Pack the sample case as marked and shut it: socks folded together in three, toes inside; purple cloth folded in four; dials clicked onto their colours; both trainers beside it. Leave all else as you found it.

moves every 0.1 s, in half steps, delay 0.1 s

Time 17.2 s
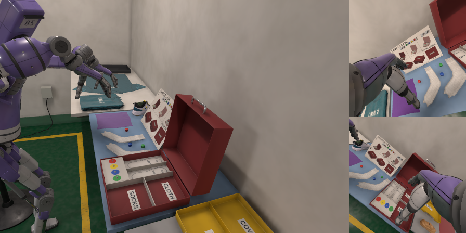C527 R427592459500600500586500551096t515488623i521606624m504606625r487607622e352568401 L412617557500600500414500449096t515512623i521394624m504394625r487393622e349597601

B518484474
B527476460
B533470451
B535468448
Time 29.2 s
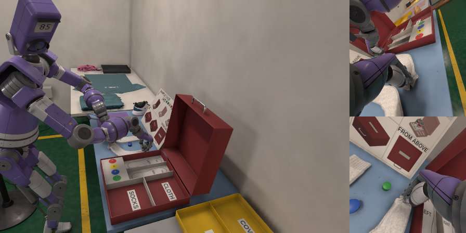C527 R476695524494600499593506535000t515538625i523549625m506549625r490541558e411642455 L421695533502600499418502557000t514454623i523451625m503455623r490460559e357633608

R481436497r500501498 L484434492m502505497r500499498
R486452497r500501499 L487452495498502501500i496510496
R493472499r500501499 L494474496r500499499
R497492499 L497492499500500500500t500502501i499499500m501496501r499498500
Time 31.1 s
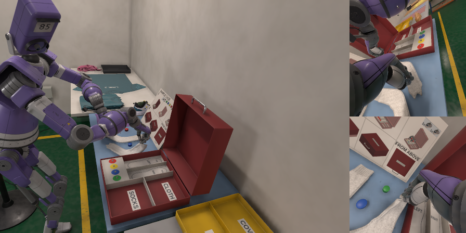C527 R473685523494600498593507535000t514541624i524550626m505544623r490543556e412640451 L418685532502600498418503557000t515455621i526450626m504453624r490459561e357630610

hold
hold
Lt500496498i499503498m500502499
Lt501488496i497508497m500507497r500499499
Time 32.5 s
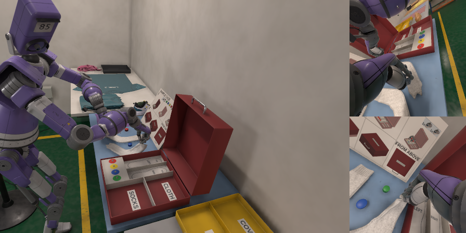C527 R473685523494600498593507535000t515541624i524550626m505544623r490543556e412640451 L418685532502600498418503557000t515453621i525448626m504450625r490459560e357630610

hold
hold
hold
hold
hold
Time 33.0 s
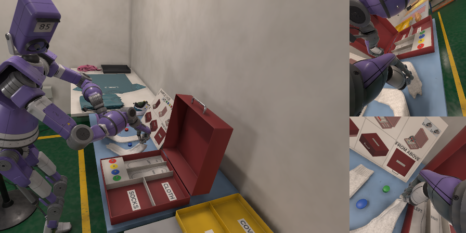C527 R473685523494600498593507535000t515541624i524550626m505544623r490543556e412640451 L418685532502600498418503557000t515453621i525448626m504450625r490459560e357630610

hold
hold
hold
hold
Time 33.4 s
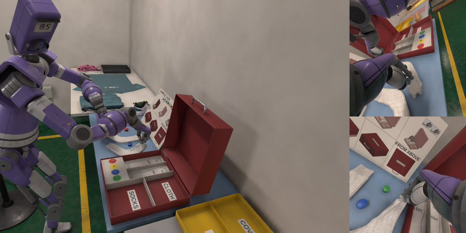C527 R473685523493600498593507535000t515541624i524550626m505544623r490543556e412640451 L418685532502600498418503557000t515453621i525448626m504450625r490459560e357630610

Li500502500
hold
hold
Li499501499
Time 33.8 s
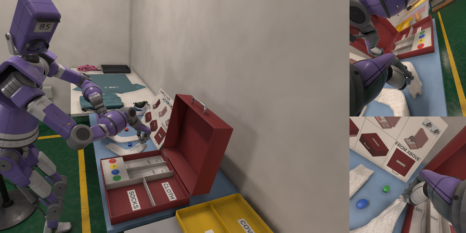C527 R473685523494600498593507535000t515541624i524550626m505544623r490543556e412640451 L418685532502600498418503557000t515454621i526449626m504450625r490459560e357630610

hold
hold
hold
hold
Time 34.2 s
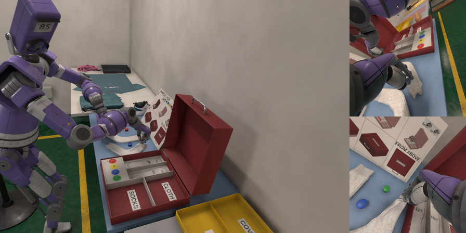C527 R473685523493600498593507535000t515541624i524550626m505544623r490543556e412640451 L418685532502600498418503557000t515454621i525449625m504450625r490459560e357630610

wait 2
L501502502
L502512504t499506501i500499500m500496501r500500501
L502520506499500498500t499517503i501490502m499487502r500501503
L501526508t499527503i502481501m499480502r500501505
L501526508497500499500t500523501i500480500m501478500
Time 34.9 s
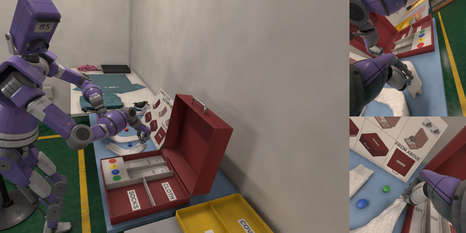C527 R473685523493600498593507535000t515541624i524550626m505544623r490543556e412640451 L419688533503600498418504557008t514464623i526443627m504442626r490459563e356631610

L501526508497500499500i499486499m501486499e494502502
L501526508499500498500t500505500i498493499m501494499r500500501
L503526507498500496500m501499500
L503526507t500500501i499500500m501500500
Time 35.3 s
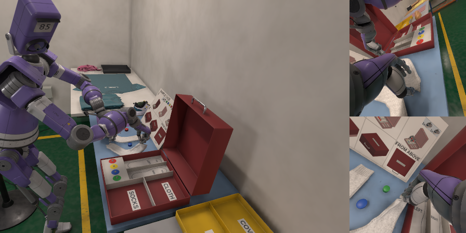C527 R473685523493600498593507535000t515541624i524550626m505544623r490543556e412640451 L419693534504600497418505557043t514482623i525425626m505425626r490460566e354632610

L501526508499500498500t501499501
L501526508499500498500
L500526506m500501500
L501524502t500499500m501501499
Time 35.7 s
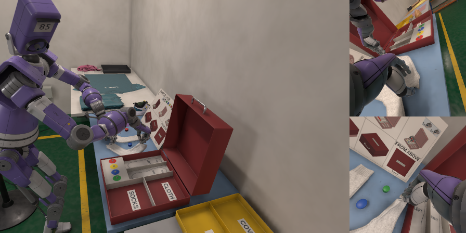C527 R473685523494600498593507535000t515541624i524550626m505544623r490543556e412640451 L419698536505600496418507557042t515482624i524425626m506425626r490460566e353634610

L502522499
L500522500
hold
hold
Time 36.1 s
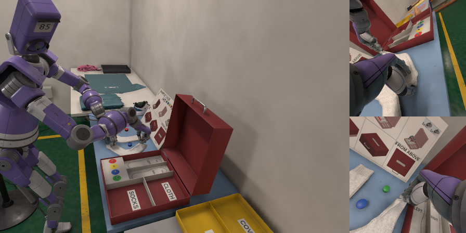C527 R473685523494600498593507535000t515541624i524550626m505544623r490543556e412640451 L420703536506600496418507557041t515481624i524425626m507426625r490460566e352636608

L500504500
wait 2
Lt500499500i499503499m500501500
L502504499t500496500i499507499m500504500
L503504497i500506500
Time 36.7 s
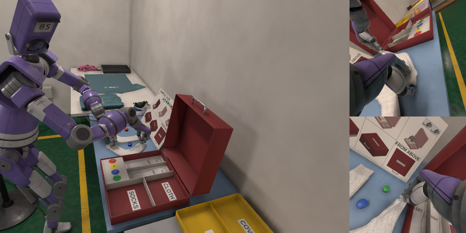C527 R473685523493600498593507535000t515541624i524550626m505544623r490543556e412640451 L420703536505600496418507557039t515481624i524427625m507426625r490460566e353636608

L505504496i500504500m500504500
L505504496t501495500i500504500m500504500
L507504495i500505500m500504500
L507502495t501495500m500504500
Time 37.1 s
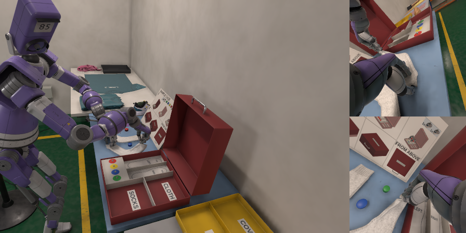C527 R473685523493600498593507535000t515541624i524550626m505544623r490543556e412640451 L420703535505600496418506557031t515479624i524434625m507432625r490460566e353636608

L507502495t500495500i500505500m500504500
L508502494t500495500i500505500m500504500
L508502494t500495500i500505500m500504500
L507502495t500495500i500505500m500504500
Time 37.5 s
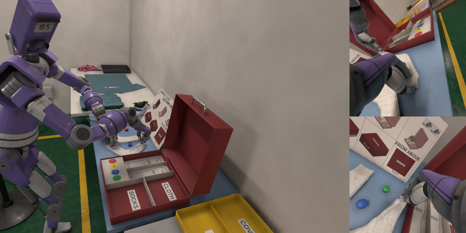C527 R473685523494600498593507535000t515541624i524550626m505544623r490543556e412640451 L422703534505600496418507557022t515475624i524439625m507436625r490460566e354636607

L507504495t500495500i500505500m500504500
L507504497t500494500i500505500m500504500
L506504498t500494500i500505500m500504500
L504504498t500494500i500506500m500504501
